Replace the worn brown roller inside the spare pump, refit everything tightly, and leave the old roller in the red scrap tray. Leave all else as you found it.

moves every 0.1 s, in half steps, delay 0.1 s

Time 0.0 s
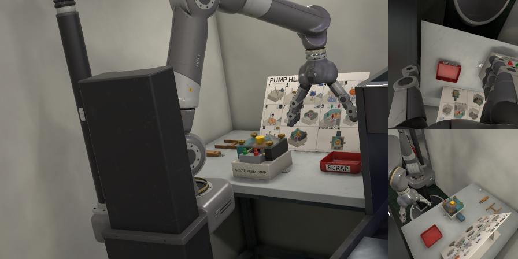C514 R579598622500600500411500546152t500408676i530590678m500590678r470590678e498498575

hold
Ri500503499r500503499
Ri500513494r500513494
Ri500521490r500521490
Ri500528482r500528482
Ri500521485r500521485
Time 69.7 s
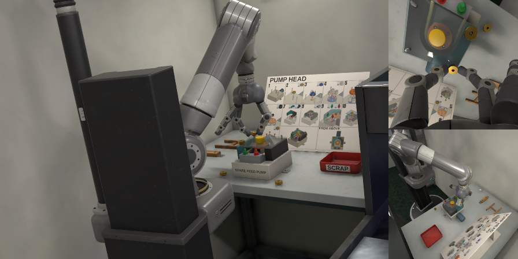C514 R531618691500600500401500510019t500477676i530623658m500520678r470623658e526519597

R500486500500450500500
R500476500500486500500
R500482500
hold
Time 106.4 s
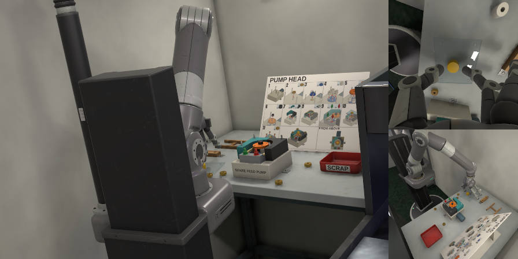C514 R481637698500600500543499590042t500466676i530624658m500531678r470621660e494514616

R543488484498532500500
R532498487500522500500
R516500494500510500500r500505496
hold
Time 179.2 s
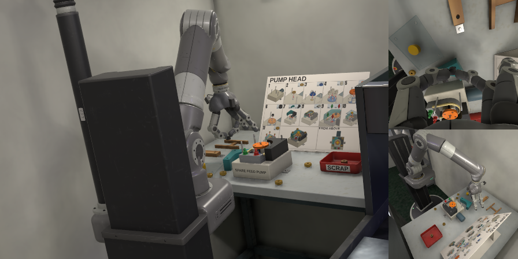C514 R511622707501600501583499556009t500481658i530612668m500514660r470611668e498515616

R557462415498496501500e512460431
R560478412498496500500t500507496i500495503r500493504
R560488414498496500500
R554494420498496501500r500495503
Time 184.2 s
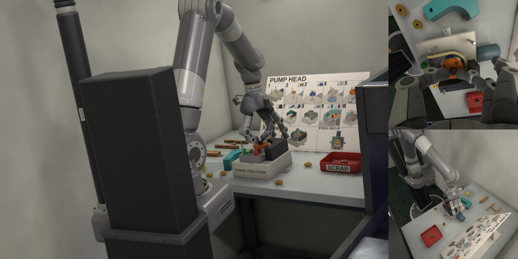C514 R535623673500600500579500561017t500477658i530596676m500518661r470596676e501504595

Ri500520488r500517490
Rt500499499i500519488r500516490
Ri500513490m500501499r500515489
Ri500509493r500512491
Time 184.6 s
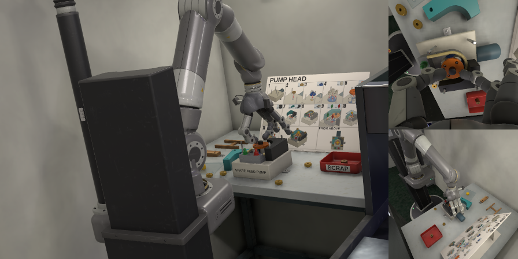C514 R535623672500600500579500561027t500474658i530620661m500524661r470617664e501504594

Ri500504496
R500490500500496500500i500503497r500503497
R500472500500490500500i500505496
R492460508500474500500i500503497r500501499
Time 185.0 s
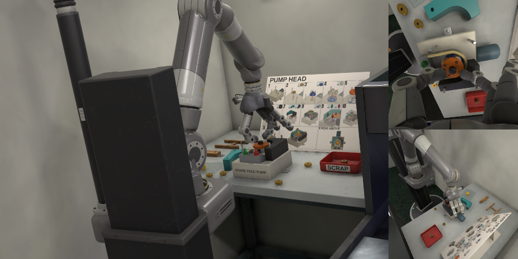C514 R535621672500600500577500564027t500474657i530619662m500524660r470622659e500504593

R478462522500452500500r500504497
R472474530500440500500i500505496
R470488532500444500500i500505496r500502498
R476498523500462500500
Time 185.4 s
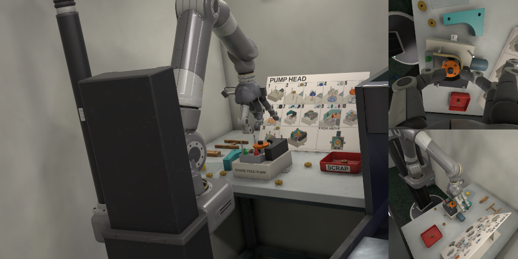C514 R529614678500600500545500589027t500474657i530621660m500524660r470625657e499503594

R489500512500484500500i500504497
hold
R500500498500500502500
hold
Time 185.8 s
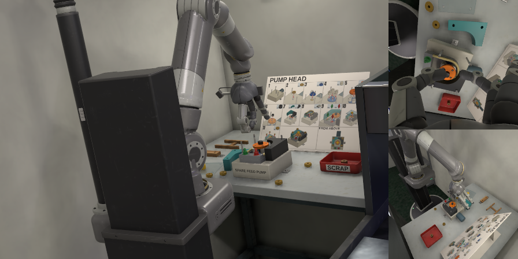C514 R528615679500600500538500592027t500474657i530624658m500524660r470625657e500504594

R500500500500500500500
R500500500t500498503m500503503
Rt500485513m500516513
Rt500461521m500541520
Rt500445517m500552516
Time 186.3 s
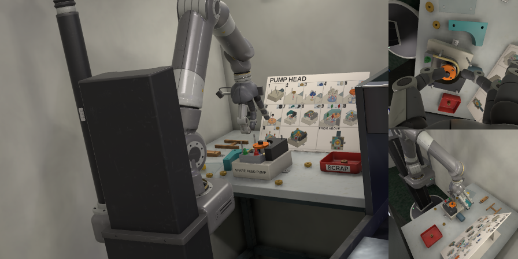C514 R528615679500600500538500592055t500461669i530624658m500540673r470625657e500504594

Rt500450508m500546506
Rt500469500m500531498
Rt500482497
hold
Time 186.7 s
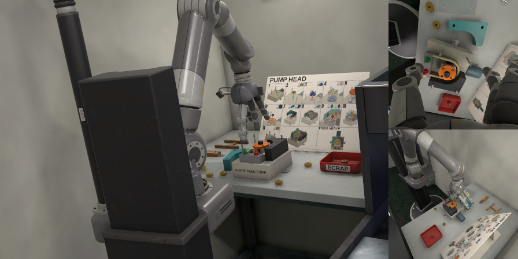C514 R528615679500600500538500592152t500412677i530624658m500588678r470625657e500504594

Rm500503500
R489500510t500507499m500491500
R473500528t500511499m500487500
R453504549t500510499
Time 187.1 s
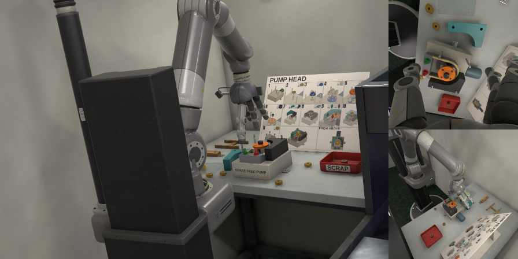C514 R525615682500600500539500592144t500415677i530624658m500582679r470625657e500505596

R440514564t500509499m500496500e506520543
R438530561t500502500m500499500
R451546550t500503502i500499501m500488502r500497502
R468552531t500498500i500501499m500497500r500500499
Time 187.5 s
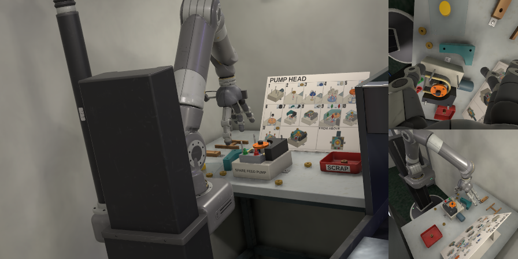C514 R512621695500600499539500592132t500420677i530624658m500576678r470624657e501510607

R484552515t500503499r500501499
R495538505t500508501i500499500m500490501r500500501
R500518502t500502499i500501499m500502499r500501500
Rt500505501i500501499m500492501r500498502
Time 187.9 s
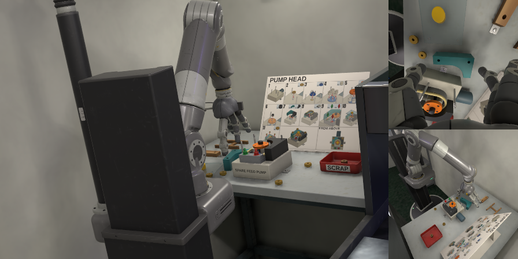C514 R510629697500600500539500592119t500425677i530620661m500567679r470624657e502513611

Rt500498499i500505496m500507499r500501499
hold
hold
hold
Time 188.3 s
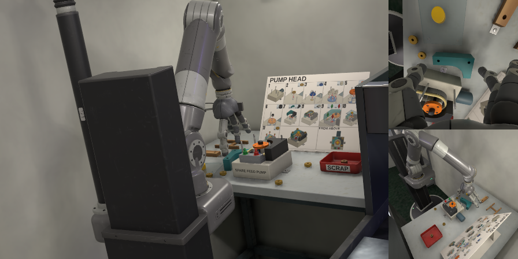C514 R510629697500600500538500592127t500423676i530625657m500574679r470625657e502513611

hold
R500514502500502500500
R500528502
R500534502
R502530500
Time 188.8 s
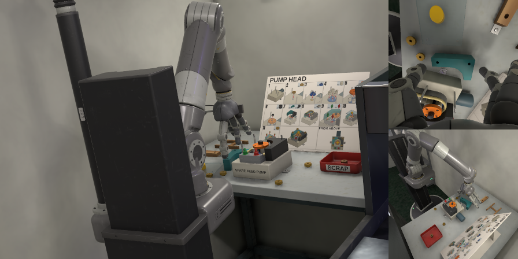C514 R510633698500600500539500592127t500423676i530625657m500574678r470625657e503515613

R502524500
R500518500
R500510500
hold
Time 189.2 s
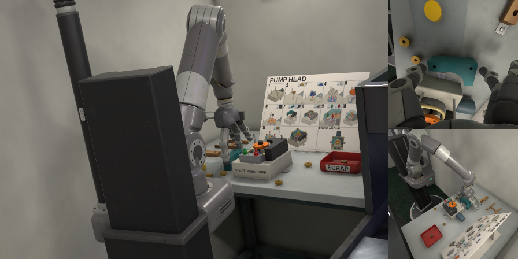C514 R510638698500600500539500592127t500423676i530625657m500574678r470625657e503516615

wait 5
Rt500506500m500496500
hold
hold
Rm500496500
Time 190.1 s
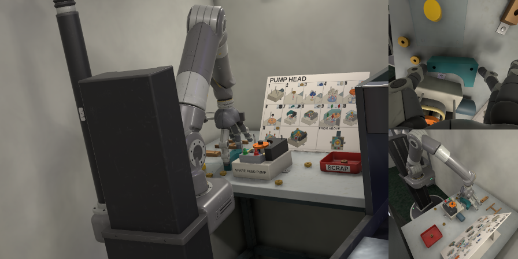C514 R510638698500600500539500592118t500428676i530625657m500569678r470625657e503516615

Rt500497500m500496500
Rm500496500
Rm500496500
Rm500496500
Rm500496500
Rt500502500m500499500
Rt500508501i500498502m500492501r500498502
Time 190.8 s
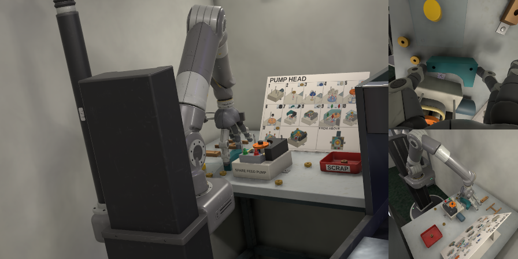C514 R510638698500600500539500592116t500426676i530625657m500565678r470625657e503516615

Rt500515501i500495505m500482500r500493506
Rt500522501i500493506m500470499
Rt500522501i500492507m500468498r500493506
R500486500t500523500i500492506m500466497r500492506
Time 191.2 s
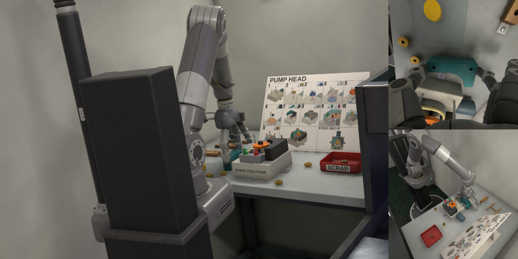C514 R510638698500600500539500592110t500430676i530619662m500563678r470619662e503516615

R500466500i500492506r500492506
R503438497i500492506r500492506
R506414493i500492505r500492505
R513402487i500493504r500492505
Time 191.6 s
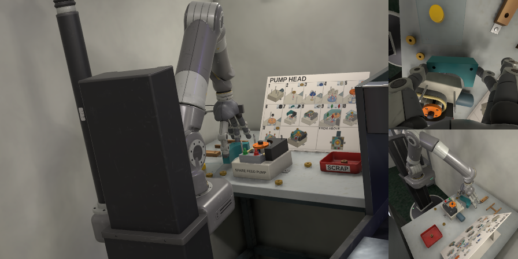C514 R511626697500600500539500592109t500430676i530610669m500563678r470610669e501512610

R522400476i500497502r500495503
R533412467498502500500i500495503r500494503
R541430456498504500500
R547456451500514500500i500497502
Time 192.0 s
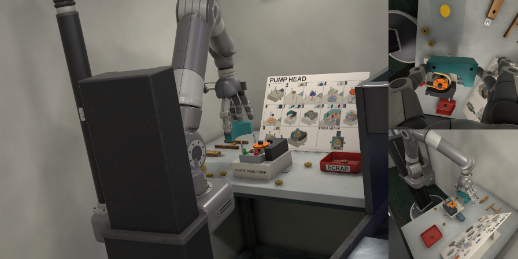C514 R518607690500600500541500591109t500430676i530603673m500563678r470602673e497505599

R547478451500528500500i500498501r500496502
R537500464498532500500r500495502
R521520480498526500500i500500499
R508522492500516500500i500499500r500496501
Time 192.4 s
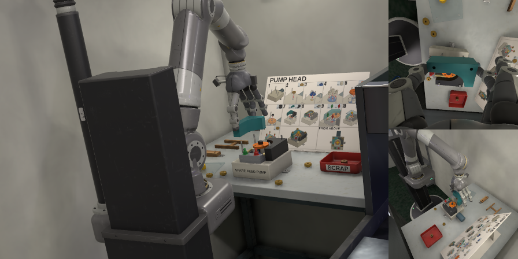C514 R526606682500600500559500581109t500430676i530601674m500563678r470597675e497503594

R501510496i500498501r500498501
Ri500495502
hold
hold
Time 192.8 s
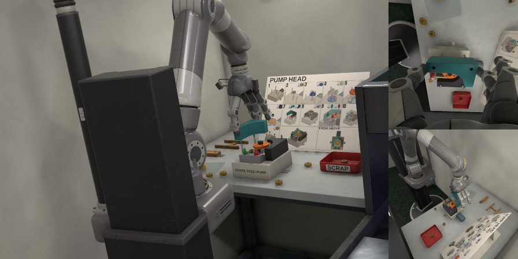C514 R526608681500600500561500579109t500430676i530596675m500563678r470595676e497503594

Ri500497501
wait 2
R502500500
R504504501
R504508501
R500514500
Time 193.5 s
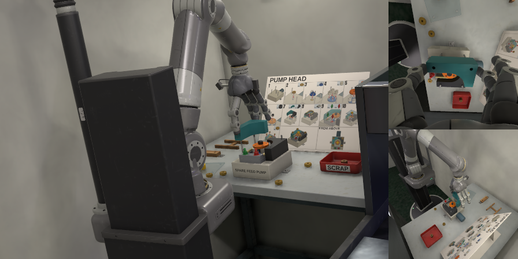C514 R526609682500600500561500579109t500430676i530595676m500563678r470595676e497503595

R498522500e513506505
R500528500
R502532500
R500534500
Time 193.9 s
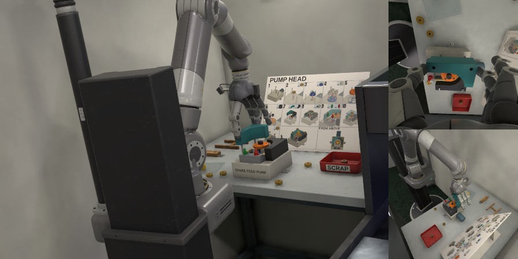C514 R527614682500600500561500579109t500430676i530595676m500563678r470595676e500505596

R498532500
R500528500
R500522500
R500518500
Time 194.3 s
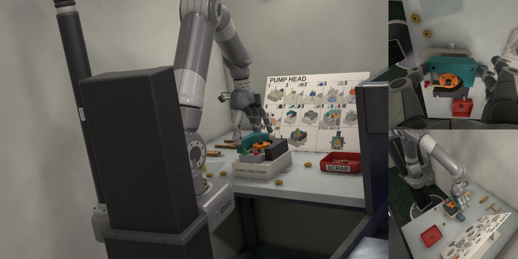C514 R526621682500600500561500579109t500430676i530595676m500563678r470595676e501506599

R500516500
R500512500
R500506500
hold
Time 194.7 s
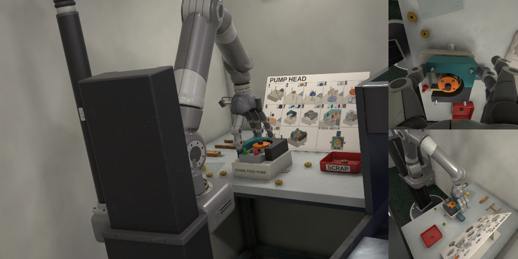C514 R526625682500600500561500579109t500430676i530595676m500562678r470595676e502507599

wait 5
R500500500t500512501m500483500
Rt500499500m500500501
Rt500498500m500501500
Rt500497500m500502500
Rt500497501m500503500
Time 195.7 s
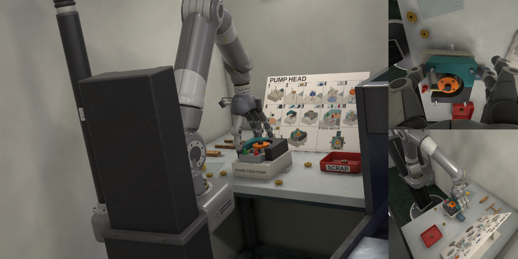C514 R526625682500600500561499579114t500427676i530595676m500564678r470595676e502507599

Rt500497501m500504500
Ri500502499m500504500r500502499
Rt500498500i500515492m500508500r500515492
R500490500t500499500i500520489r500520489
R500472500t500500499i500520488r500520488
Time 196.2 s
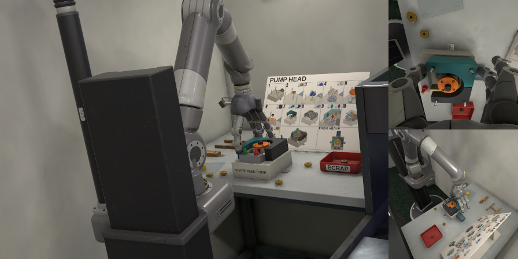C514 R526625682500600500561500579124t500424676i530602673m500571679r470602673e502506599

R491462502500492500500i500517488r500515489
R473464510500476500500i500511491r500511491
R461474515498468500500i500508494r500508493
R457488516498470500500
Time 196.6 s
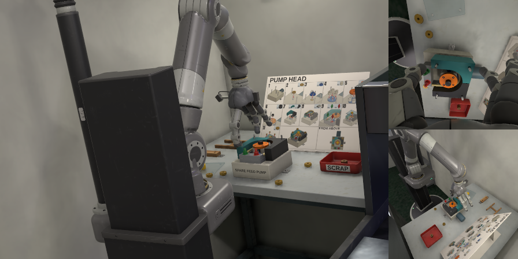C514 R522617683500600501551499586127t500424676i530621660m500574679r470621660e499505597

R469498511500478500500i500502498
R485502505t500499500r500501499
hold
hold
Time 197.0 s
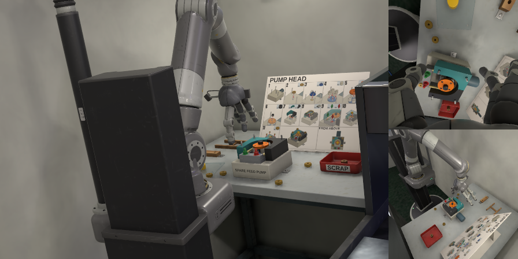C514 R517616685501600500539500592127t500423676i530624657m500574679r470624657e498505598

hold
R484500506t500509500m500493499
R466500512t500513500m500489499
R448500518m500489499
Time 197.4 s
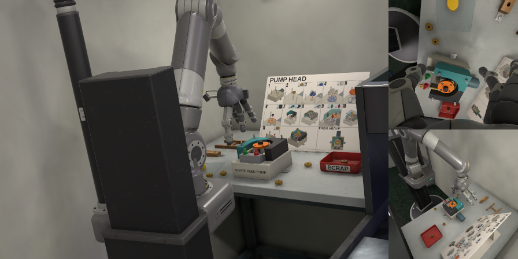C514 R513617686500600500540500592116t500429676i530624657m500568678r470624657e497505599

R435500523t500508500m500488500
R423500529t500505500m500487500
R416504531t500504500m500487500
R419512530t500506500m500487500
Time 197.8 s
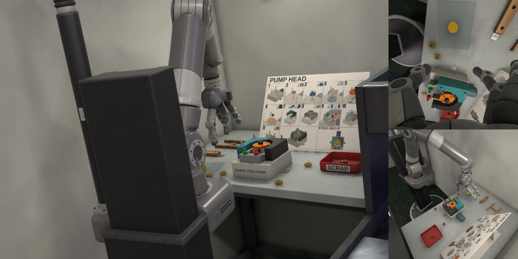C514 R497617692501600500540500592094t500436676i530624657m500554678r470624657e493506603

R424522527t500508500m500488500
R437534522t500510500m500488500
R450544519t500510500m500488500
R468548513t500509500m500488500
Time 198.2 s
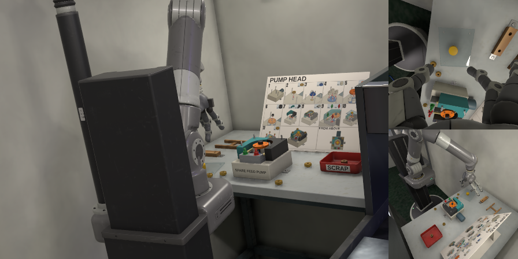C514 R482624697501600500540500592072t500445676i530624657m500540678r470624657e490509611

R482548508t500512500m500495500e510520525
R491542502t500512500m500496500e512516519
R496534499t500512500m500497500
R498518500t500512500
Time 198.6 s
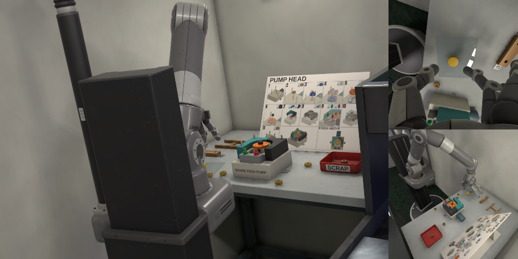C514 R479634699501600500540500592053t500457676i530624657m500533678r470624657e492513616

Rt500502500i500500501m500495500r500500501
Rt500507499i500496503m500486497r500495504
Rt500501500i500501500m500499500r500501500
Rt500509499i500497502m500492498r500498501
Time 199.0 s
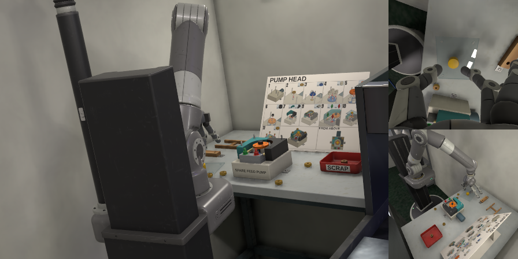C514 R479634699500600500540500592037t500464675i530622659m500524676r470620661e492513616

Rt500503501i500503498m500508502r500505496
Rt500502500i500501499r500505496
Rr500503497
Rt500499500r500503497
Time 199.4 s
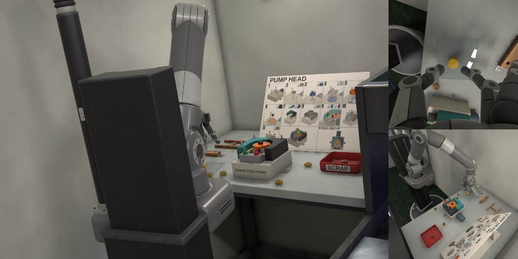C514 R479634699500600500540500592040t500467676i530623658m500531678r470623658e492513616

Ri500503497
R500502500i500503497
R500514500
R500528500500498502500i500503497
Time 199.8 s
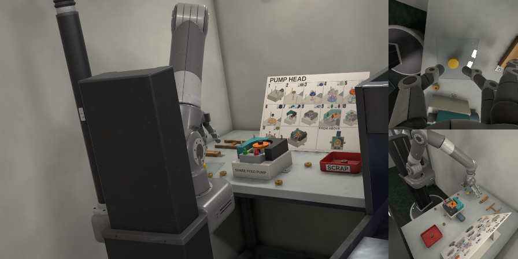C514 R479636699500600500540500592041t500467676i530621660m500531678r470624657e492513616

R498534500i500503497
R500530500500500500500
R500524500i500503497
R500518500
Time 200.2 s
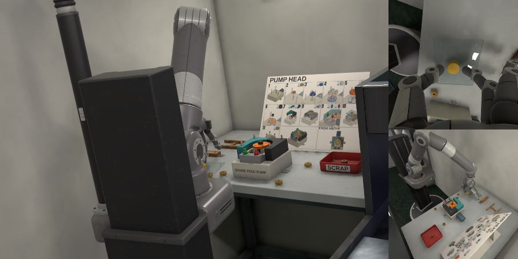C514 R479642699500600500539500592042t500467676i530619662m500531678r470624657e493516620

Ri500503497
R498502500i500503497
Ri500503497
Ri500507494
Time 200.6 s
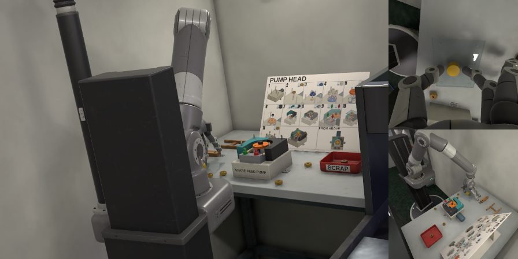C514 R479644699500600500539500592041t500467676i530617663m500531678r470624657e493516620

hold
hold
hold
Rt500505500i500501499m500495500
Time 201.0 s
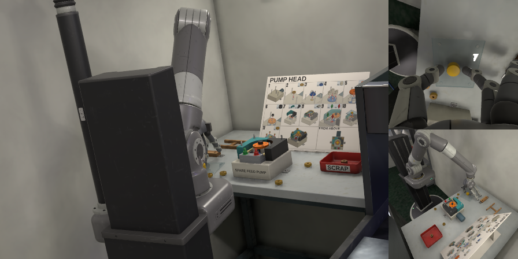C514 R479644699500600500539500592041t500467676i530625657m500531678r470624657e493516620

hold
Rm500495500
Rt500505500m500495500
Rt500504500m500495500
Rt500504500m500495500
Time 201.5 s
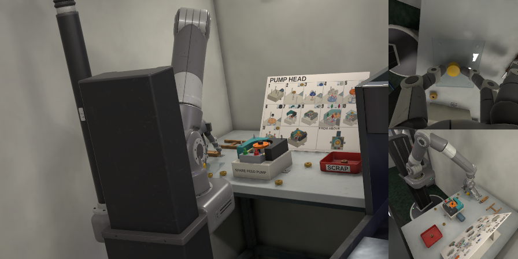C514 R479644699500600500539500592031t500472676i530625657m500526678r470624657e493516620

Rt500502499m500495498
Rt500509497i500497503m500484494r500495504
Rt500516494i500493506m500474489r500493506
Rt500519493i500493506m500472488r500492506
R502486499t500519493i500492506r500492506
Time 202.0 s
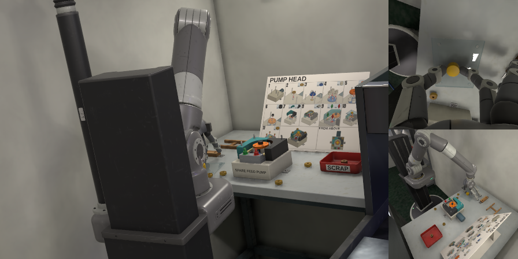C514 R479644699500600500539500592026t500474675i530621661m500523677r470620661e493517620

R502462499500502500500t500514496i500492506m500480493r500492506
R509432496500506500500t500508498i500492506m500488496r500492505
R521408491500508500500i500492505m500486496r500492505
R540400481500510500500t500511497i500492505m500483494r500492505
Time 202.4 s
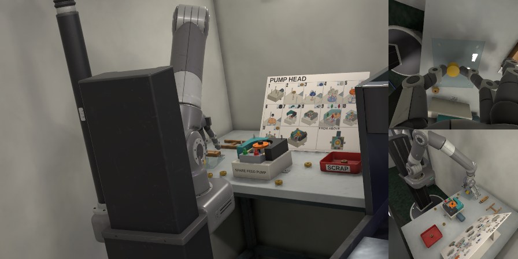C514 R481633698500600500542500591026t500474675i530612667m500523678r470610668e492511613

R558406471500510500500t500513496i500493505m500480493r500492505
R577424463500510500500t500515495i500492505m500477491r500492505
R593442456498510500500t500517494i500495503m500474490r500491504
R602460450498510500500t500518493i500501499m500472488
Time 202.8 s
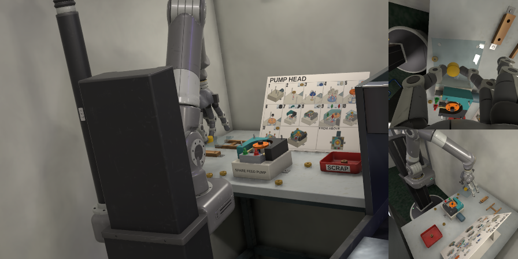C514 R495614691500600501549499587026t500474675i530603673m500523678r470601673e492504599

R605476449498512500500i500501499r500495502
R603488448498512500500i500499500
R598496453500510500500
R586500457500508500500i500497502
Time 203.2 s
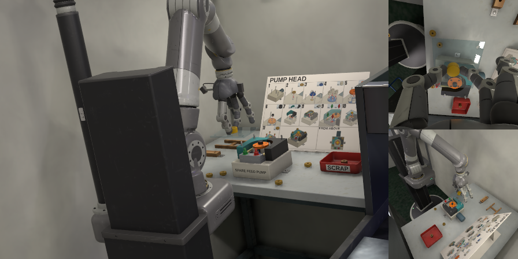C514 R518609680500600500556500583025t500475675i530602674m500523678r470595676e494501592

R575500462498506500500i500496502
R556508472498506500500
R535522484i500499500
R516524492i500499500
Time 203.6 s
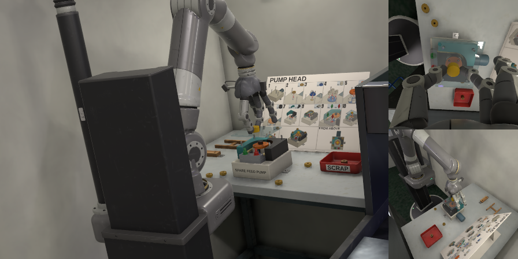C514 R533611673499600500560500580025t500475675i530597676m500523678r470595676e497502590

hold
R500502498500502498500i500497501
hold
hold
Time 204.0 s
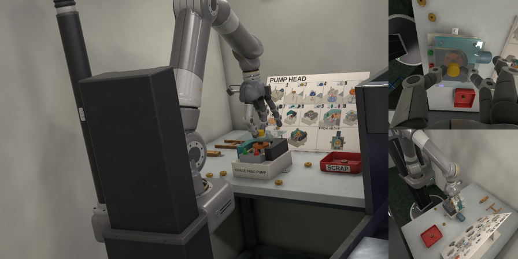C514 R534613672500600500561500580025t500475675i530596676m500523678r470595676e498502591

hold
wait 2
R500500502500498500500
R499504504
R499508504500498500500e512504501
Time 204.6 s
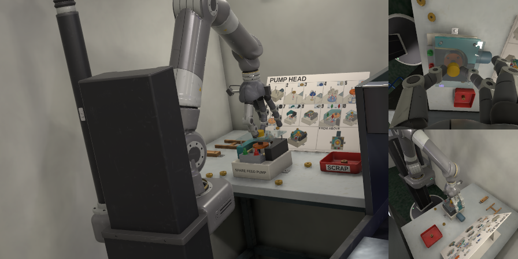C514 R534614672500600500560500580025t500475675i530595676m500523678r470595676e498502591

R500512502e512504501
R500516498
R498518500
R500522500
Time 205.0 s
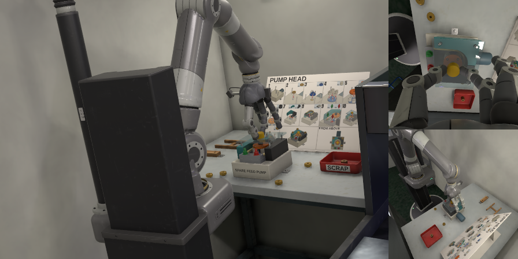C514 R534617672500600500559500580025t500474675i530595676m500523677r470595676e500503592

R502514500
hold
hold
hold
